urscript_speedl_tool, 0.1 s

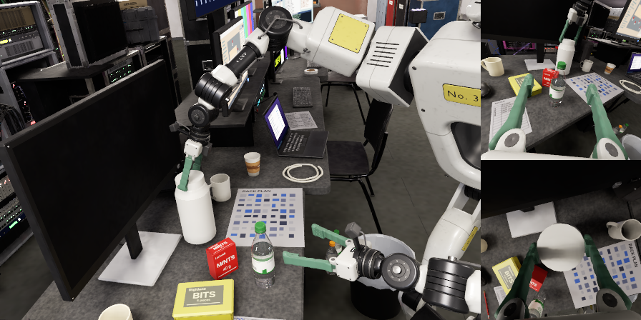R -227 586 1056, -33 94 10, 29 0 96, 96. L 101 614 716, -73 18 66, 67 0 74, 115. Camera 833, -4 45 89, 100 9 0

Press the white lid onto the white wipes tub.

speedl(in_tool([-0.002, 0.000, 0.005, 0.00, 0.00, 0.00]), a=5) # right
rq_move(77) # right
speedl(in_tool([0.000, 0.000, 0.000, 0.00, 0.00, 0.00]), a=5) # left
rq_move(18) # left
